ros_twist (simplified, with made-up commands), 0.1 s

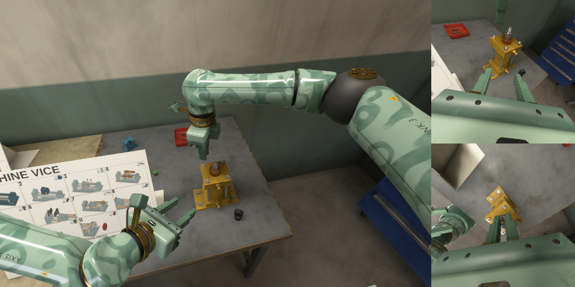R 505 -68 218, -1 0 -100, 88 -47 -1, 12. L 368 16 173, 62 -62 -49, -71 -71 0, 48. Base. Head -13 44. Camera 127 -18 621, 71 -16 -69, -22 -98 0

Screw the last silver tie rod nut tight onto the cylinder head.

right_twist: {linear: {x: 0.013, y: 0.010, z: -0.104}, angular: {x: 0.00, y: 0.01, z: 0.59}}
right_gripper: {position: 0.008}
left_twist: {linear: {x: 0.000, y: 0.000, z: 0.000}, angular: {x: 0.00, y: 0.00, z: 0.00}}
left_gripper: {position: 0.048}
cmd_vel: {linear: {x: 0.000, y: 0.000}, angular: {z: 0.00}}
head: {pan: 0.00, tilt: 0.00}
